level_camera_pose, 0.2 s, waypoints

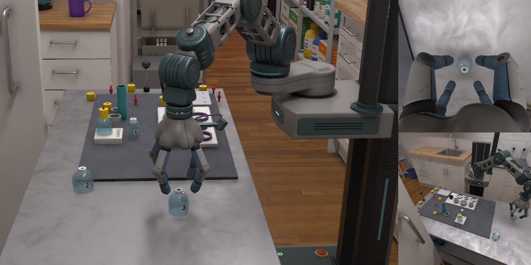R -37 659 1328, 0 100 0, -60 0 -80, 72, tips 0 -46 157, 45 0 158, 0 45 157, -45 0 158. Camera 743, 1 38 93, 100 -2 0
R491665582500600500440500420072t500500500i500500500m500500500r500500500

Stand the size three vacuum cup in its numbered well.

R491669582500600500440500420065t500506500i494500500m500494500r507500500
